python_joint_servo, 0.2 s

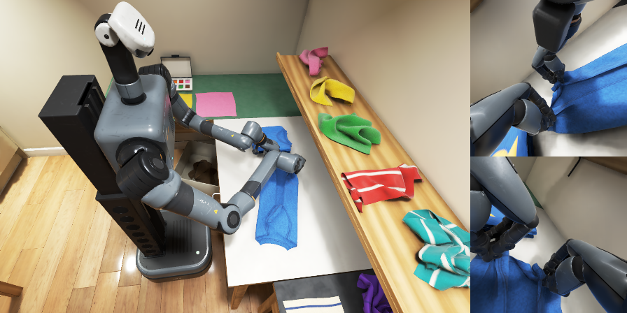R joints 40 17 -49 76 31 -47 14, 650 39 839, 9 7 -99, 77 63 11, 0, tips 15 38 123, 24 51 124, 6 51 125, -13 48 121. L joints 12 21 -37 106 -3 -74 46, 553 102 848, 3 0 -100, -100 0 -3, 0, tips 15 -46 122, 24 -49 124, 6 -52 125, -13 -48 121. Torso joints 694. Base. Camera 240 -573 1721, 13 63 -77, 99 -14 5
right.servo_j([0.692, 0.303, -0.857, 1.329, 0.544, -0.820, 0.251])
right.gripper.move(0.000)
right.move_thumb(0.015, 0.038, 0.123)
right.move_index(0.024, 0.051, 0.124)
right.move_middle(0.006, 0.051, 0.125)
right.move_ring(-0.013, 0.048, 0.121)
left.servo_j([0.213, 0.367, -0.652, 1.849, -0.044, -1.283, 0.800])
left.gripper.move(0.000)
left.move_thumb(0.015, -0.046, 0.122)
left.move_index(0.024, -0.049, 0.124)
left.move_middle(0.006, -0.052, 0.125)
left.move_ring(-0.013, -0.048, 0.121)
torso.move(0.694)
base.move(0.000, 0.000, 0.000)

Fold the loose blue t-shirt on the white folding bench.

right.servo_j([0.647, 0.338, -0.834, 1.403, 0.514, -0.779, 0.257])
right.move_thumb(0.022, 0.074, 0.103)
right.move_index(0.022, 0.029, 0.113)
right.move_middle(0.006, 0.038, 0.118)
right.move_ring(-0.012, 0.049, 0.120)
left.servo_j([0.216, 0.356, -0.660, 1.873, -0.063, -1.310, 0.806])
left.move_thumb(0.023, -0.079, 0.103)
left.move_index(0.022, -0.028, 0.114)
left.move_middle(0.006, -0.040, 0.118)
base.move(0.000, 0.000, 0.001)
